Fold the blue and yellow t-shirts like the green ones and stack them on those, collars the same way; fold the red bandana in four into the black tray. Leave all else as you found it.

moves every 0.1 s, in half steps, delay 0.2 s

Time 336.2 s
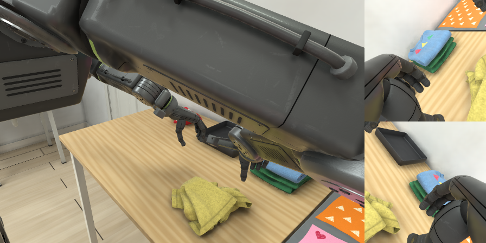C525 R538597384498599514544488589036t513515604i518564605m503564605r489564602l476565592e535524290 L505596422514599496405512472042t513488604i518433605m504433605r489433602l477431592e418545464

hold
hold
hold
hold
hold
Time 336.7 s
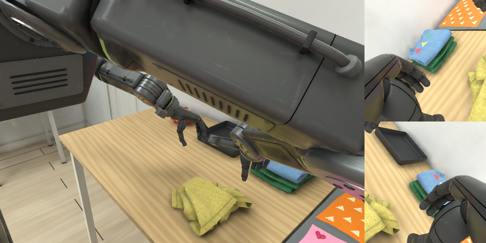C525 R538597384498599514544488589036t513515604i518564605m503564605r489564602l476565592e535524290 L506597423513599495405512472042t513488604i518433605m504433605r489433602l477431592e418545464

R502508508497502499500t500499501m500501500r500501500l500501500 L491510499501488502500
R502516514496504499500i500501500l500502500 L483518493499476504500i500501500
R504524520493506498500t500499500 L476526489500466506500
R507526523491506499500t500499500i500502500m500501500r500502500 L476528489500460508500
R510528526491506499500m500501500 L476530491501458510500
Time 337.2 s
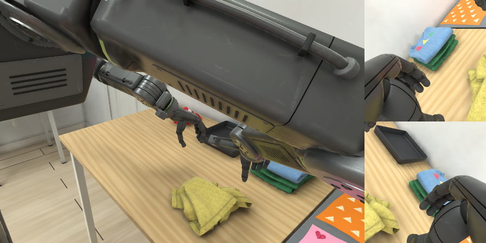C525 R539598385498599513545489589037t513514605i518564605m503564605r489565602l476566592e535525291 L505598423513599496406511467042t513488604i518433605m504433605r489433602l477431592e418547463

R510528526491506499500t500498500m500502500l500501500 L479530488499460509500t500499500l500501500e523524472
R508526525491506499500i500501500 L480528481499464509500m500501500e571464507
R507524521493506498500 L482528474496466508500e644380533
R507522521493506498500t500499500i500501500r500501500l501501500 L478528490500464508500e681332530
R507526521493506498500 L473530508504460511500r500501500e675338503
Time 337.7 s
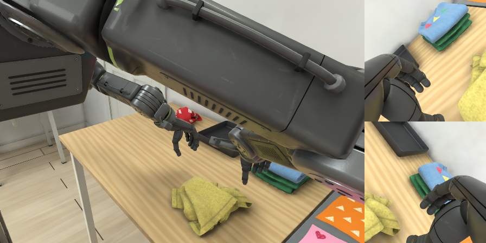C525 R541604390499600507548494587041t512513605i518566605m503566605r489566602l476568592e536529298 L501604420508600498418505444041t513487604i518434605m504433605r489433602l477432592e421552458

R507528521491506499500t500499500i500501500m500501500r500502500l500502500 L473532521506458513500e646372472
R507528521491506499500i500501500 L473530515506456513500e615412452
R504530520 L478532505504460511500e583452449
R503532518496504499500 L480534498500466508500e552484457
R503536516497502499500 L485538492498474507500e527510466
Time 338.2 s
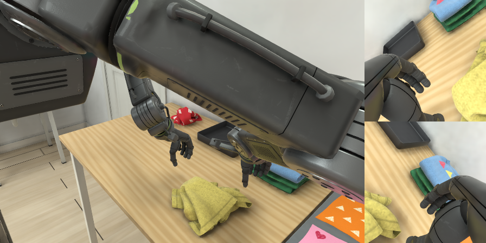C525 R543609394500600502552499585043t512512604i518567605m503567605r489568602l477570592e537533305 L497611418503600499434501425040t513487604i518434605m504434605r489434602l477432592e451526458

R502536514 L489540491497476505500e513524473
R500538513 L490542488497478503500e505534475
R499540509 L490544486496478501500e501538477
R499540509 L491544486496480501500
R499540509 L491544486494480502500
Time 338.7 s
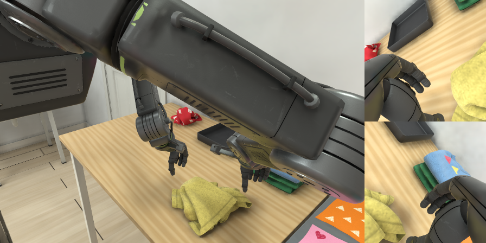C525 R544616397500600500553500585043t512512604i518567605m503567605r489568602l477570592e536536311 L494618417499600498450498413040t513487604i518434605m504434605r489434602l477432592e458527451

R498532507 L492536488496484501500
L494524494
L495512497500494500500
R498502501
hold
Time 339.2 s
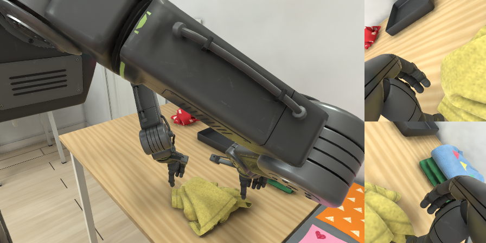C525 R544623398500600500553500585043t512512604i518567605m503567605r489568602l477570592e534541314 L493626415498600495461495408040t513487604i518434605m504434605r489434602l477432592e457534447

L498498501
hold
R498508501 L500506500
R496524501 L500520500
R496540501 L499534498
R496548501 L501540497
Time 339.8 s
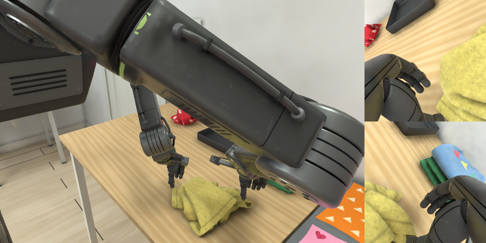C525 R544624398500600500553500585043t512512604i518567605m503567605r489568602l477570592e534541314 L493627414498600495462495407040t513487604i518434605m504434605r489434602l477432592e457535446

R497546499 L501540497
R496536501 L501532497e486530488
R497528499 L499526498e484528490
R496520501 L499520498
R497516499t500503500i500499500m500499500r500494500l500496500 L499516498t500499500r500504500l500504500
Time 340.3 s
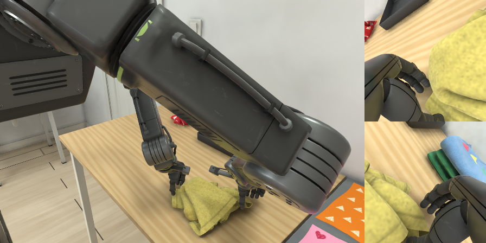C525 R544633398500600500553500585043t512512604i518567605m503567605r489568602l477570592e531546317 L494634414498600495462495407040t513487604i518434605m504434605r489434602l477432592e456540443

Rt501511499i500495500m500497500r500493500l500493500 L499510496t500492500i500504500m500502500r500505500l500506500
Rt500504500m500496500r500496500l500497500 L497504497t500498500i500502500r500502500l500502500
R498500501t500508499i500495500r500496500l500495500 L496502495t500497500m500501500r500503500l500503500
Rt500499500i500498500r500498500l500500499 L494502495t500491499i500506500m500503500r500503500l500503500
Rt500502500i500498500m500499500r500496500l500495500 L494502495t501482496i500511499m500505499l500503500
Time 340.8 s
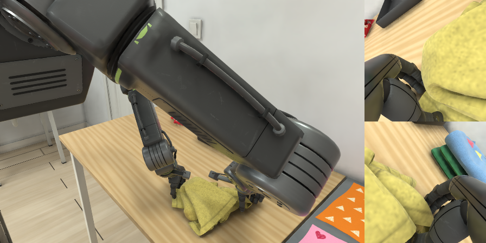C525 R544636398500600500553500585036t513517604i518565605m503566605r489563602l477565592e529548318 L494637414498600496462495407037t513484604i518435605m504435605r489437602l477436592e454543441

Rt501509498i500494499m500496499r500496500l500495500 L494502494t501483496m500505499r500502500l500502500
Rt502520495i499489498m500494499 Lt502478492i499515496m500508498r500504500l500503500
Rt502525492i499486497m501492498r500497500 L496500495i499512497m500508499r500505500l500505500
Ri499489497m501493498r500497500l500497500 L496500495t501489496m500507499r500505500l500505500
Rt501512496i500492498m500493499r500495500l500496500 Lt501492497i500508498m500505499r500505500l500505500
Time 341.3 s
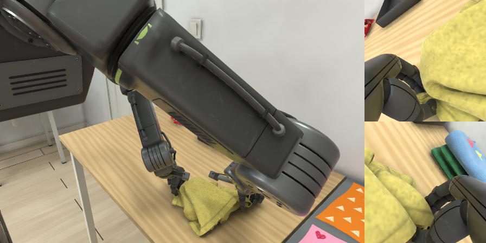C525 R544636399500600500553500585024t513523603i518559605m503561605r489558602l476560592e529548318 L494637413498600496462495407013t514468601i518444604m504440604r489441602l477439592e454544441

Rt501508497i500492498m500495499r500495500l500495500 L496500495t501491497i500509498m500504500r500504500l500504500
Rt501509496i500491497m500495499r500495500l501495500 L496500495t501490496i500510497m500505499r500504500l500504500
Rt501509496i500489497m500495500r500496500l501496500 L496500495t501489496i500511497
Rt501510495r500497500l500497500 L494500495t501488495i500512497m500506499r500503500l500503500
Ri500488496m500496499r500497500l500497500 L494500495i500512496
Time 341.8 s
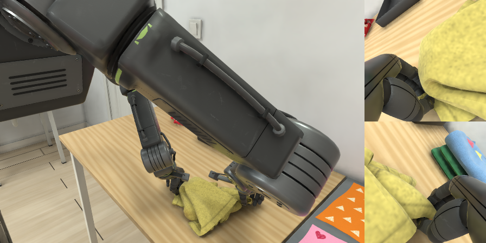C525 R544636399500600500553500585000t514540599i517551604m504552603r489552603l476554592e529548318 L493637412498600496462495407001t514461600i517448604m504448604r489449602l477447592e454544441

Rt501512495i499488496m500496499r500497500l500497500 L496500493t501487494i500513496m500506498r500503500l500503500
Rm500495498 L496502493t501486493i499514495m500507497
Rt501513494i499487495 Lr500502500l500502500
Ri500486495r500498500l500498500
Rt501513493 Lm501506498r500501500l500501500
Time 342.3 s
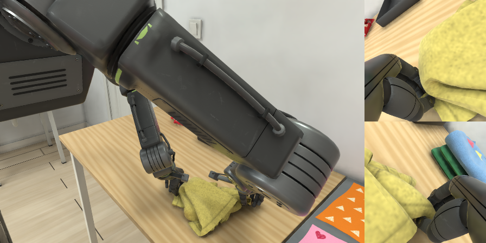C525 R544636399500600500553500585000t514540600i517551605m503549604r489547603l477549592e529548318 L493637411498600496462495407000t515461601i518448605m503449604r489452602l477451592e454544440

Rm501495498
Rt501514493
Li500515495
Rm500495498 Lt501485493
Ri499485494 Lr500501500
Rl500499500 Lm500507497l500501500
R498494501r500499500e504490507 L496498499i500516494
R498482501m500495498e504478507 L496486499t501484492r500501500e500484500
R498464501e504462505 L496468499l500501500e500466500
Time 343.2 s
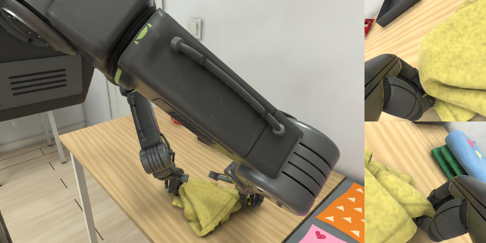C525 R544636398500600500553500585000t515540601i518550605m504549604r489545603l477547592e529548318 L493637411498600496462495407000t514461601i517448605m503450605r489454602l477452592e455544440

R497446499e503450501 L497448499m501507497e501448504
R496434499e504440499 L497434499e502440506
R497434499e504440499 L497434499e502438506
R497438499e503442501 L498438501e501442504
R498442501e501444502 L498442501e501444502
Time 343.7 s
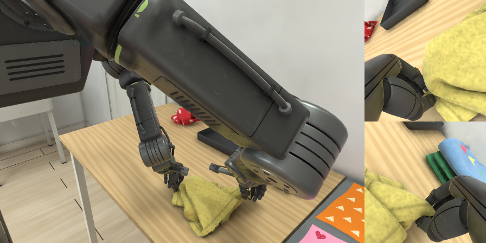C525 R544629399500600500553500585000t515540601i518550605m503548604r489544603l477546592e530540318 L493630410498600495462495407000t515461601i518448605m503450605r489455602l476454592e455538440

R498444501e499446503 L498446501e500444500
R498452501e496450508 L498454501e499448496
Re494464508 L498470501e498462494
hold
hold
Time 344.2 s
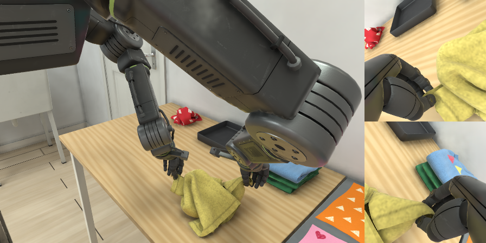C525 R544618399500600500553500585000t515540601i518550605m503548604r489544603l477546592e530529318 L493619410498600495462495407000t515461601i518448606m504450605r489455602l476454592e455527441

hold
hold
hold
hold
hold
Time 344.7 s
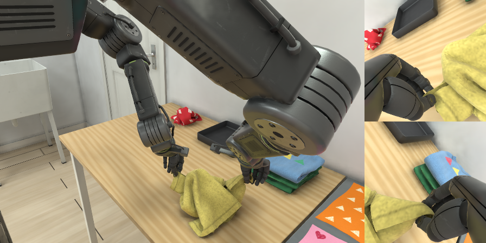C525 R544616399500600500553500585000t515540601i518550605m503548604r489544603l477546592e530527318 L493618411498600495462495407000t515461601i518448606m504450605r489455602l476454592e455524440

Le490506503
Le485512505
hold
hold
hold
hold
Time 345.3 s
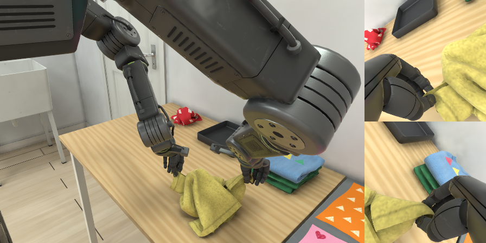C525 R544616399500600500553500585000t515540601i518550605m503548604r489544603l477546592e530527318 L493617411498600495462495407000t515461601i518448606m504450605r489455602l476454592e453526440

R497492499502500499500 L495496506501514497500
R497488497503500497500 L495492510505530494500e486494523
R494484495507500496500 L494490514506542494500e477496532
R496482495507500496500 L493488517508546491500e469498537
R496480495507500496500 L495488518508548491500e466500538
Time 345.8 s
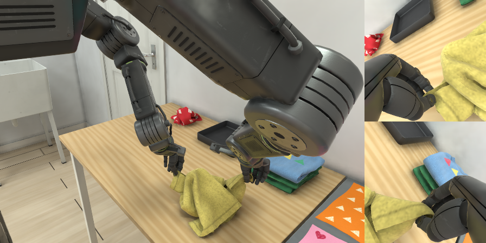C525 R544615398501600501553499585000t515540601i518550605m503548604r489544603l477546592e530527318 L493617411499600497454497411000t515461601i518448606m504450605r489455602l476454592e452525442

R497482497507500496500 L495488518508548491500e462500539
R495482497507500496500 L495488518508548491500m500507497e460500540
R496482495509500495500 L493490519508548491500e458498540
R496482495509500495500 L493490519508548491500e457498538
R496482495507500496500 L493488519507548489500r500501500e456496539
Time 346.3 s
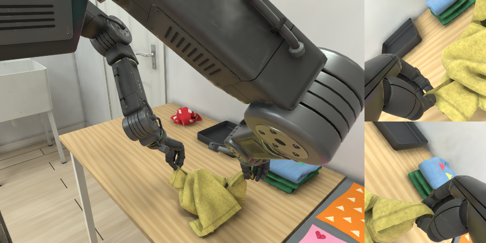C525 R544612398504600506553493584000t515540601i518550605m503548604r489544603l477546592e529527314 L492615415504600502428504430000t516461601i518448606m503450605r489455602l476454592e446525449

R494480495507500496500 L494484521509548489500m501507497e452492540
R494476495507500496500 L491480526509546489500e447490544
R493472498510502493500 L488474535508538485500t500484492e436488545
R489466497514502491500 L484466543509528481500e424490546
R487460498516502491500 L481458552508520479500e416488547
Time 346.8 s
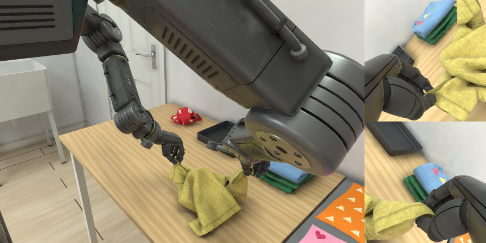C525 R543608397507599511553487584000t515540601i518550605m503548604r489544603l477546592e529527309 L492612419511599505411512457000t516461601i518448606m504451605r489456602l476454592e437524457

R487456498515502489500 L477452560507518477500l500501500
R487452498515504489500 L476450564507516475500e409478543
R486452496515504489500 L476448564509516474500e409474539
R487450498518504490500 L476446564509516474500m500507497
R485448498518502490500 L476444564509514474500
